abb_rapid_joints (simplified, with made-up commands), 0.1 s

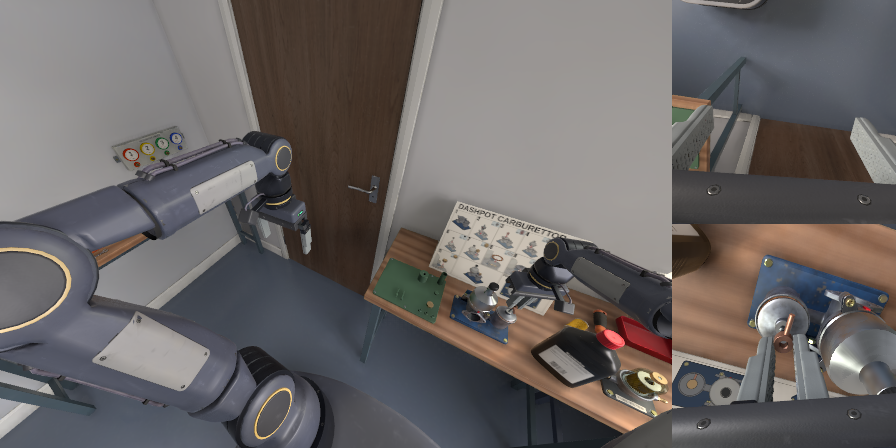R joints 16 43 16 75 -34 65 -6, 563 -289 130, 0 0 -100, -30 95 0, 14. L joints -7 -7 -7 102 -21 86 1, 331 314 338, 0 0 -100, 0 100 0, 110. Torso joints 525. Base. Camera 47 37 741, 66 32 -68, 44 -90 0
T_ROB_R: MoveAbsJ [15.6,43.1,15.7,75.3,-34.0,65.4,-6.4], v10, fine, tool0;
T_ROB_R: g_MoveTo 14.3;
T_ROB_L: MoveAbsJ [-7.1,-7.2,-7.5,101.8,-21.1,85.6,1.3], v10, fine, tool0;
T_ROB_L: g_MoveTo 110.0;
Set_torso [524.8];
Set_base [0.0,0.0,0.0];

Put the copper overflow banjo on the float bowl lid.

T_ROB_R: MoveAbsJ [15.8,43.3,15.5,75.7,-34.1,64.7,-6.3], v30, fine, tool0;
T_ROB_R: g_MoveTo 10.4;
Set_base [-0.1,0.0,0.0];
